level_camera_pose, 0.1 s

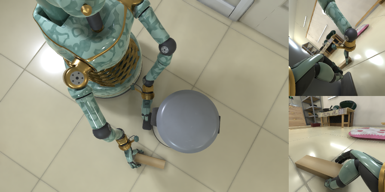R -4 1206 -120, 69 70 -18, -25 0 -97, 57, tips 13 6 104, 17 73 106, 4 77 105. L 17 1133 90, -1 88 -47, 2 47 88, 0, tips 12 -33 105, 18 -42 105, 4 -41 105. Camera 1224, 1 98 18, 100 -1 0
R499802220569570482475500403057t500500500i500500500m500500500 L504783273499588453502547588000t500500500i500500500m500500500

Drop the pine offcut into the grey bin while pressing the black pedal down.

R499802220569570482475500403058t500499500i500501500m500498500 Lt501495498i500502499
